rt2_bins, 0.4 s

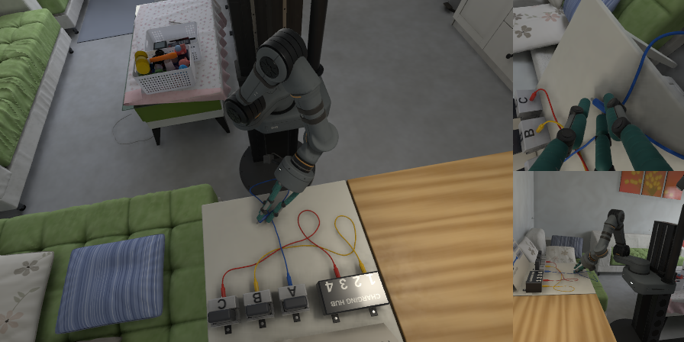R 485 -117 782, 37 -62 -69, -92 -15 -37, 25. Base. Camera 790 -115 1582, -50 0 -86, 15 99 -9

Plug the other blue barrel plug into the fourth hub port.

0 127 128 127 128 128 129 228 128 128 128
